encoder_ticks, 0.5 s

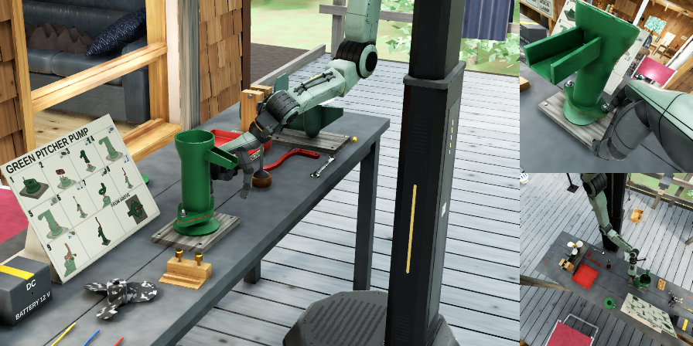R joints -75 2 84 -33 -62 81, 293 470 876, -3 24 -97, 99 15 1, 47, tips 19 12 147, 18 103 148, 8 53 89, -13 48 79. Torso joints 843. Base. Camera -608 2273 1761, 38 -84 -38, -91 -41 1
1193,2075,3001,1671,1342,2967,47,19,12,147,18,103,148,8,53,89,-13,48,79,843,0,0,2048

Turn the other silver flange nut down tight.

1232,2089,2984,1692,1366,2927,45,19,12,147,20,100,149,8,53,90,-13,48,79,843,0,0,2048
